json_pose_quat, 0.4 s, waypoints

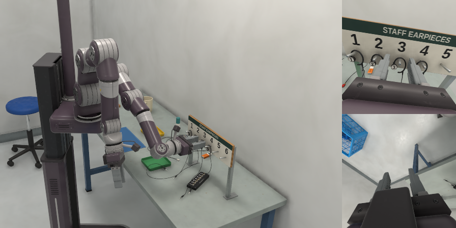R 214 -452 214, 16 -28 -95, 9 96 -27, 48. L 553 -115 211, 86 51 -7, 51 -86 -4, 45. Base. Camera 351 -1601 1024, 4 91 -41, 100 -3 3
{"right": {"position": [0.214, -0.452, 0.214], "rotation": [0.085, 0.032, 0.986, -0.138], "gripper": 0.048}, "left": {"position": [0.553, -0.115, 0.211], "rotation": [0.195, -0.708, -0.179, -0.655], "gripper": 0.045}, "base": [0.000, 0.000, 0.000]}

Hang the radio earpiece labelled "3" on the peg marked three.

{"left": {"position": [0.524, -0.131, 0.217], "rotation": [0.195, -0.708, -0.180, -0.655]}}
